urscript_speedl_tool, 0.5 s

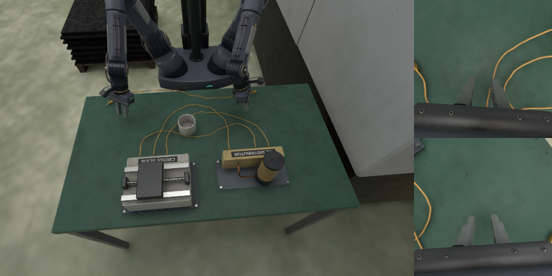R -397 851 646, -15 94 -31, -90 1 44, 28. L 198 851 697, 33 94 -10, -27 -1 -96, 28. Base. Camera 1785, 0 86 52, 100 0 0

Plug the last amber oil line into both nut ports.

speedl(in_tool([-0.056, 0.137, -0.017, -0.11, 0.01, 0.30]), a=5) # right
rq_move(190) # right
speedl(in_tool([0.018, -0.139, 0.013, 0.24, 0.00, -0.68]), a=5) # left
rq_move(190) # left
set_base([0.000, 0.000, 0.000])
